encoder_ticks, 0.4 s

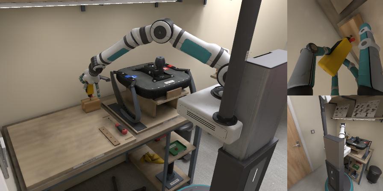R joints -33 58 68 -55 28 -14, 794 367 208, 68 -1 -74, -1 100 -2, 44, tips 0 -33 145, 96 -31 142, 17 23 146, -18 23 146, -89 -29 145. Torso joints 738. Base. Camera -426 854 791, 71 -54 -46, -60 -80 2
1671,2707,2819,1425,2361,1890,44,0,-33,145,96,-31,142,17,23,146,-18,23,146,-89,-29,145,738,0,0,2048

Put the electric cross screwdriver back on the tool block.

1664,2671,2861,1414,2363,1907,73,0,-47,147,106,-34,135,26,35,146,-27,37,146,-103,-33,137,738,0,0,2048
